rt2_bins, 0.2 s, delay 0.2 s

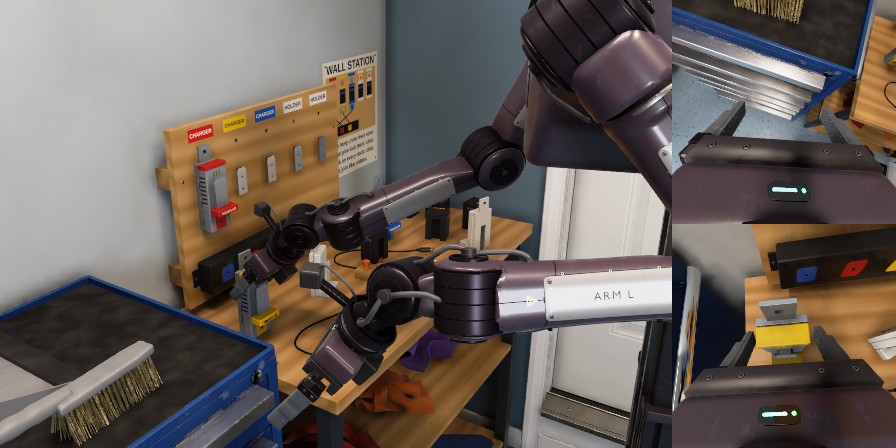R 649 -119 112, 64 -19 -74, -29 -96 0, 85. L 364 304 218, 65 -1 -76, 0 -100 1, 110. Base. Camera 68 941 719, 33 -87 -37, -94 -34 -3

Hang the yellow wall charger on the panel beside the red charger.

0 128 128 127 128 128 127 151 128 128 128 128 128 128 0 128 128 128
